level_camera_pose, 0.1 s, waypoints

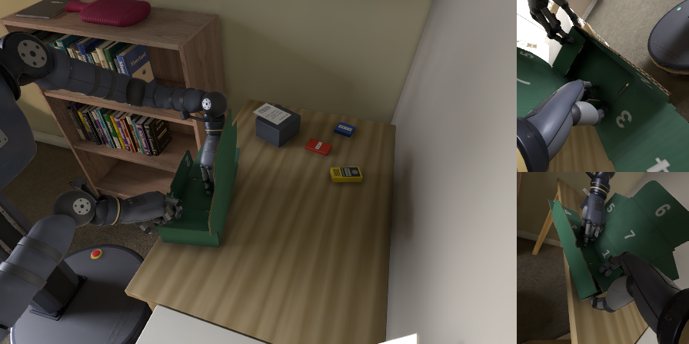R -241 650 470, 23 97 8, 77 -23 60, 55, tips 15 12 125, 23 82 126, 7 82 126, -10 40 66, -22 39 59. L -131 710 686, 20 98 4, 27 -10 96, 23, tips 18 -53 120, 18 -118 118, 3 -63 121, -13 -81 122, -27 -90 109. Base. Camera 1505, -1 71 70, 100 1 0
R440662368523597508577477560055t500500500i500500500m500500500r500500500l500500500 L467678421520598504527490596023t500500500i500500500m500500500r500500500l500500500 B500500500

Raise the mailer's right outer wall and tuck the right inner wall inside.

R439663367522597507576478561055m500497499 L467681423521598507527488596007t500495498i502502501m501507498l500499499
